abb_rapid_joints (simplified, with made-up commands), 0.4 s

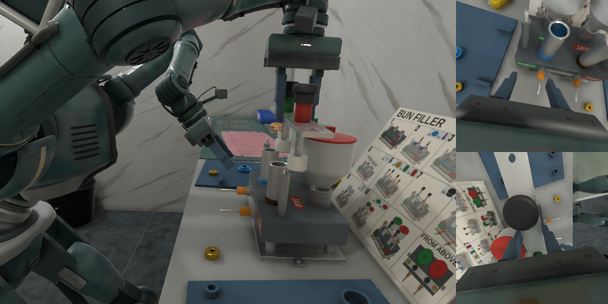R joints 124 21 -99 64 -63 107 -46, 513 -134 268, 0 -1 -100, -100 -1 0, 40. L joints 133 24 -114 132 -104 73 -71, 411 72 125, 65 3 -76, 1 -100 -3, 59. Torso joints 242. Base. Camera 394 -633 330, 2 97 -26, 100 -1 5
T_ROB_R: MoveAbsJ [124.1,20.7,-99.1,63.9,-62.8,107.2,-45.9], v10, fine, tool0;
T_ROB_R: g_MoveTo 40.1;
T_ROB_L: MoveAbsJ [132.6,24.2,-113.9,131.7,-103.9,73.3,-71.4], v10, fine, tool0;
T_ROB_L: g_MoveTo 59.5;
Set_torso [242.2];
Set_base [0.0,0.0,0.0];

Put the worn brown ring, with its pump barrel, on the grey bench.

T_ROB_R: MoveAbsJ [127.2,30.6,-104.8,66.7,-62.9,107.6,-54.4], v300, fine, tool0;
T_ROB_R: g_MoveTo 29.6;
T_ROB_L: MoveAbsJ [130.2,15.7,-112.0,121.5,-101.6,73.1,-73.0], v150, fine, tool0;
